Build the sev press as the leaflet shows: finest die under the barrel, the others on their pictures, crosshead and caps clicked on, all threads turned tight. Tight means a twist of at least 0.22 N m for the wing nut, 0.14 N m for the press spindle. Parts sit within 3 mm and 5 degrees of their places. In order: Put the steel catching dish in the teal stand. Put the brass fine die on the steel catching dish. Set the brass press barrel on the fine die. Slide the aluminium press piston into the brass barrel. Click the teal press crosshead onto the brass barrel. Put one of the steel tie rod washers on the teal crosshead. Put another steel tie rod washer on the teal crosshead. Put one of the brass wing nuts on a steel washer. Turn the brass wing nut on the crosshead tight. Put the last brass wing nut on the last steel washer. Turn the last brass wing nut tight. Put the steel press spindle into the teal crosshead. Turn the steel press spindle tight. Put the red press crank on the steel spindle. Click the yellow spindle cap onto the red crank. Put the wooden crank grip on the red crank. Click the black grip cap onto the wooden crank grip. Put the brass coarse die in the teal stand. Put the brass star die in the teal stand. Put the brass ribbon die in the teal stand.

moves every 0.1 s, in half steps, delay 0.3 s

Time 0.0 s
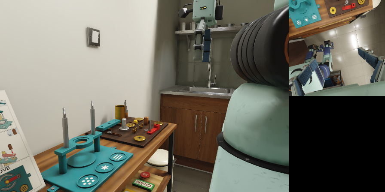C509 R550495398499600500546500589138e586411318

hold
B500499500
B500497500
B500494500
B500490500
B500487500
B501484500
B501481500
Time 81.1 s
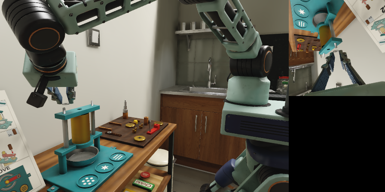C509 R442523376473556578405499468019e534449358

hold
R500500500
hold
hold
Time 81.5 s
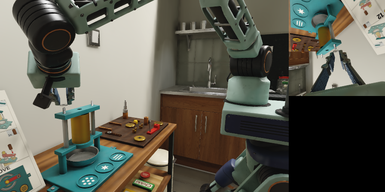C509 R442523375470556577407499464019e534449358

hold
R500502500
R500506500500500502500
R500510500
R500510500
R500510500
R500510500
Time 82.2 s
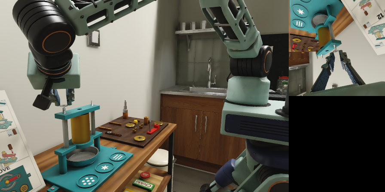C509 R442524375470556577407499464019e534449358

R500510500
R500510502
R500510502
R500510500
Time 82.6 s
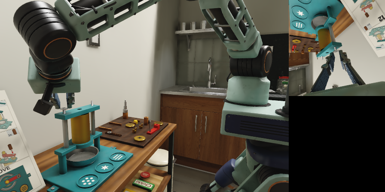C509 R442526375469556577407499464019e534450357

R500510500
R500510500
R500508500
hold
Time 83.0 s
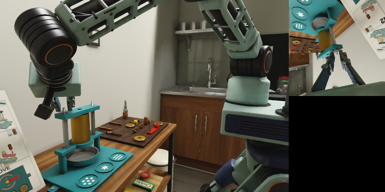C509 R442528375470556577407499464019e533451357

hold
R500502500500500500510
hold
hold
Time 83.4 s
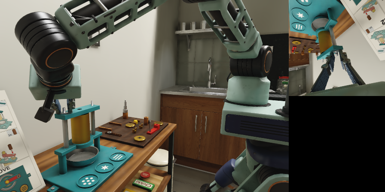C509 R442529375470556577407499464019e533452357

R500504500
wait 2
R500486500
R500466502498502498500
R503442514496508499500
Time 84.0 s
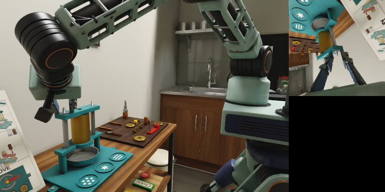C509 R442529375469555578407499464029e533452357

R508436529494516499506
R514450550489530498500
R518472568485544497500
R519494574481554498500
